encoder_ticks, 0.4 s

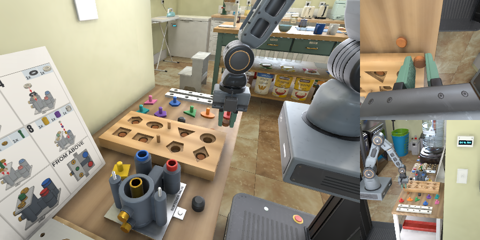R joints -14 15 140 0 25 94, 344 68 69, 0 0 -100, -99 -17 0, 22. Torso joints 511. Base. Camera 302 573 380, 30 -79 -54, -93 -36 2
1894,2223,3639,2048,2328,3116,22,511,0,0,2048

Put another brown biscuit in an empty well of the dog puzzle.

1800,2292,3522,2045,2382,3212,21,511,0,0,2048
